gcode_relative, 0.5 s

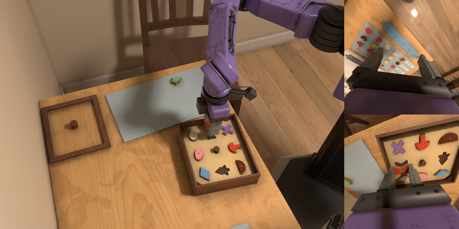R 383 -399 877, 0 0 -100, 65 76 0, 37. L 581 5 1028, 0 0 -100, 0 100 0, 94. Base. Camera 921 -141 1694, -49 -36 -80, -59 80 0

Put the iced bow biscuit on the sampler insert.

T1 G91 G1 X-0.1 Y0.0 Z-14.6 A-0.3 B0.0 C-0.2 S32.4
